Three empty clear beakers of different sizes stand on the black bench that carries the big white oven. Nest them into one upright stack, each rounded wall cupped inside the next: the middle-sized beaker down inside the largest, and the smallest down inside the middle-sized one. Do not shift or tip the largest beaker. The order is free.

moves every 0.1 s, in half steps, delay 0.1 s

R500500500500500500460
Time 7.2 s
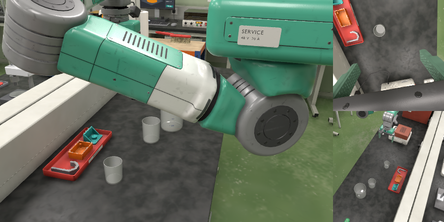C526 R470564441500600500597500476110e459520357

R505510515500498500460
R510524539502494499460
R516540566504490501460
R520554584504488501460e494514575
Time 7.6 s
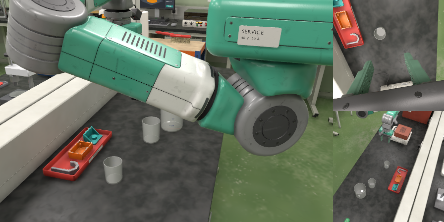C526 R472567446500600501598500478047e458521360

R523560595504488501478e498516587
R523562600504488499500e501522592
R525562599504490499500e505530595
R525564599504490501500e508534594
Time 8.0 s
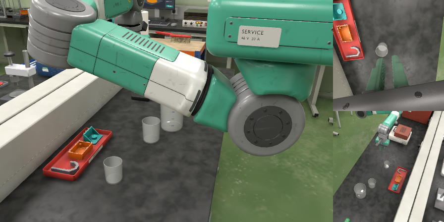C526 R476579465501600502599500487014e458525377

R525566599504490501500e513534590
R522568598506488500500e519536586
R523570593506488500500e522540583
R522574590505488503500e525546580
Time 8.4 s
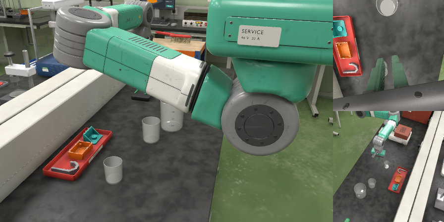C526 R481593485500600505600500494014e461532396

R521580588505490503500e529550579
R521586586506490500500e533550573
R518592576506488500500
R515596562504488501500
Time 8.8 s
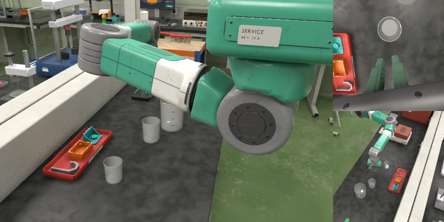C526 R486610503500600507600500501014e467542412

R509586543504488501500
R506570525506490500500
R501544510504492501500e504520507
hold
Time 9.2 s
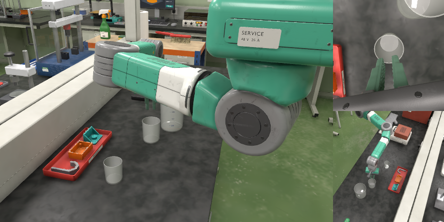C526 R487625510499600510600500509014e472553421

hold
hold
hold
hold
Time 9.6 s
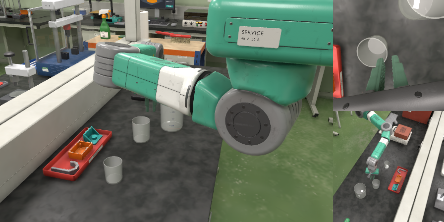C526 R487627510499600510599500510014e472553421

hold
R496502501
R476510503
R453520504
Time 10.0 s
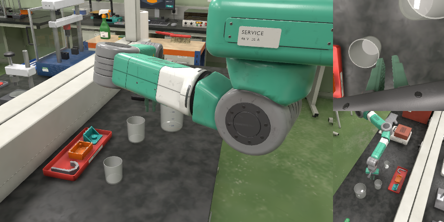C526 R487627511499599510599500510014e472553421

R439532505
R437540505
R451550505e506526505
R469556501
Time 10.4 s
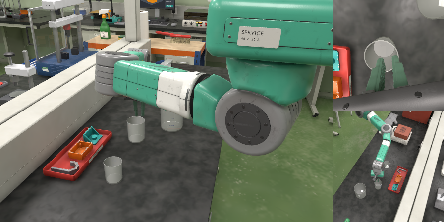C526 R475634512499600510599500510014e472558421

R488550502
R496538499
R500520500
R500508500
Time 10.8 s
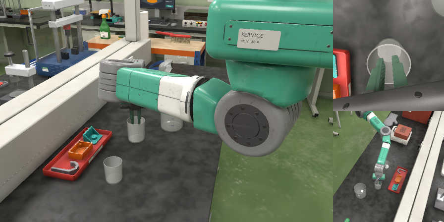C526 R472643512499600510599500510014e474563422

hold
hold
hold
R500500500502500499529
hold
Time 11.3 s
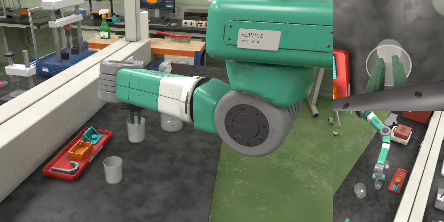C526 R472643512499599510599500510015e474564422

hold
hold
R500488500500500500508
R500470500
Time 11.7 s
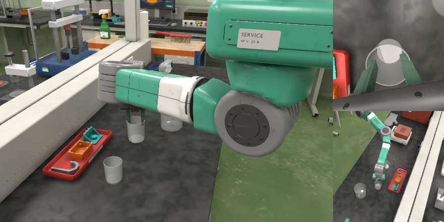C526 R472643512499599511599500510042e473564421

R500446500
R500422500e492450496
R506404505
R511396509
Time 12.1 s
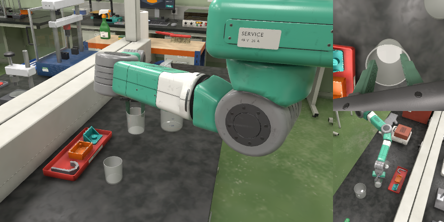C526 R473631512499599511599500510043e472558420

R524402516
R537408526
R554424540e537458539
R570446549
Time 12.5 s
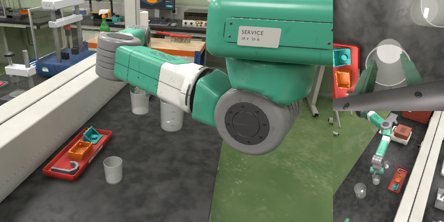C526 R478611516499599511599500510043e474549422

R579468559
R586488561
R586498561
R584502560
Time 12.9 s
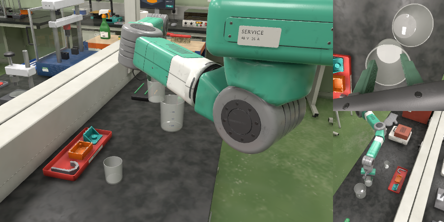C526 R495605527499599511599500510043e485545433

R571502551
R554502538
R532502521
R514500510
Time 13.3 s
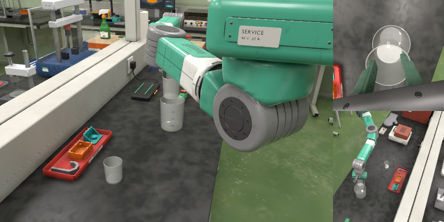C526 R508606537499599510599500510043e501548444

R501500504
hold
hold
hold
R499522504
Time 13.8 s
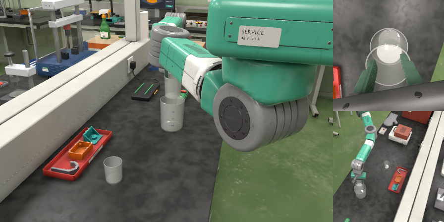C526 R509606538499599511599500510043e503548445

R500546508
R500574508e518534509
R499584504e513536507
R498586501
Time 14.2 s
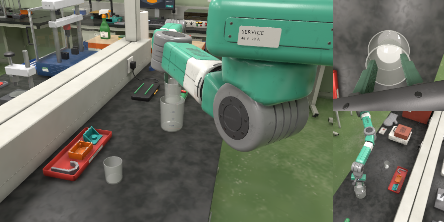C526 R509614539499599511599500510043e505552446

R500582500
R500578500
R500572500
R500558500
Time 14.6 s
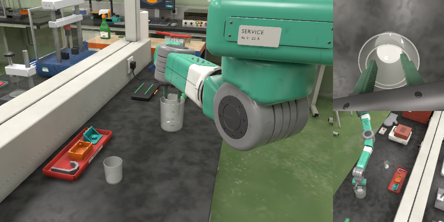C526 R509631539499599511599500510043e508561447

R501542502
R501526502
R500520500
hold
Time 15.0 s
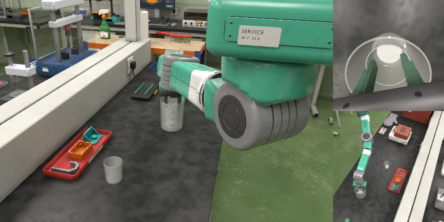C526 R509641539499599511599500510043e511567447

R500504500
hold
hold
R500500500500498500490
R500500500500498500490
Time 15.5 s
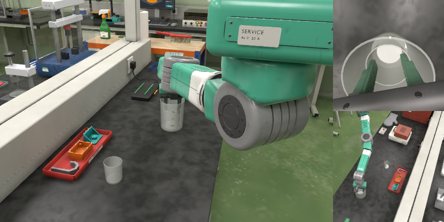C526 R509642539499599511599500510043e511568447

R500500500500500500490
R500500500500500500481
hold
hold
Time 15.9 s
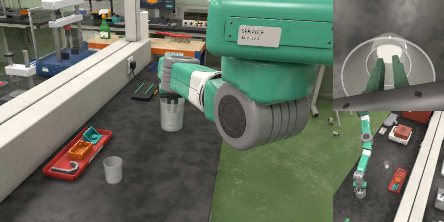C526 R509642539499599511599500511014e511568447

R500496500
R500472500
R500442500
R496414495e462444491
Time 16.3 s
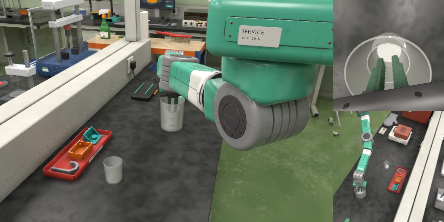C526 R509639539499599511599500511014e510567447

R491400486
R476410455
R460434426
R449458403500500500500e379458414
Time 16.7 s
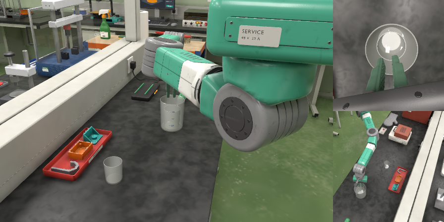C526 R506621533499599511599500511014e499555443

R447472397e392462410
R446482393e406466408
R443490392e418474406
R446494395
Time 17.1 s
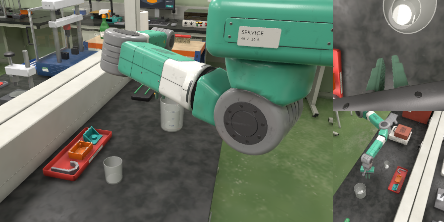C526 R495615513498599512599501511014e476547425

R446496395
R446500395e443490398
R444502394e451488396
R444504396e458488394
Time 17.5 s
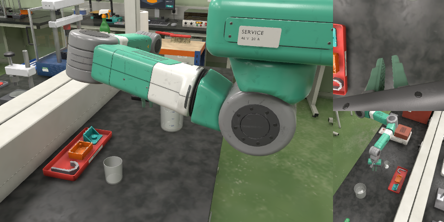C526 R484614492498599512599500511014e462544405

R444508396500500500500e465490389
R444512394e472496389
R444516396e479500391
R447524397e485504392
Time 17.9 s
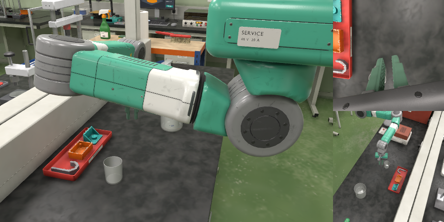C526 R472616471498599513599501511014e455542383

R448534401499500498500e491510398
R454550412
R462562426
R476564451
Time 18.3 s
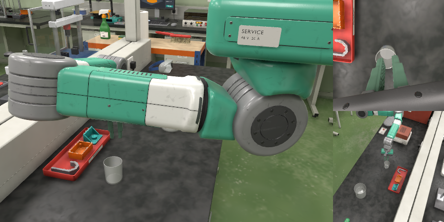C526 R462624452499599513599500511014e453544363

R488552476
R496530495
R497512499
hold
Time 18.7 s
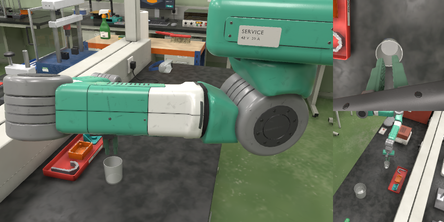C526 R460633447499599513599500511014e452550357

hold
hold
R503516503
R504536505e499514509
R504548505
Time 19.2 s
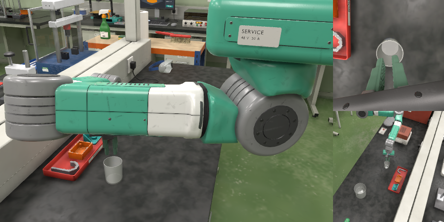C526 R460634447499599513599500511014e452551357

R501548502
R503538501
R500528500
R500514500
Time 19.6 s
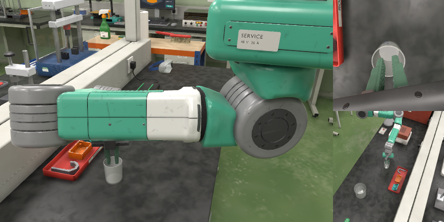C526 R460643448499599513599500511014e452556359

hold
hold
hold
R500500500501502502517
hold
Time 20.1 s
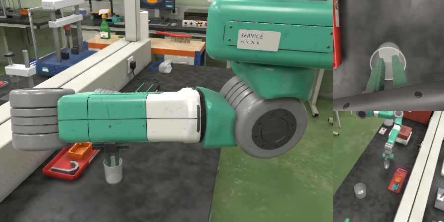C526 R460645448499599513599500511014e452557360

R500500500500500500500
hold
R500488500500500500507
R500468500
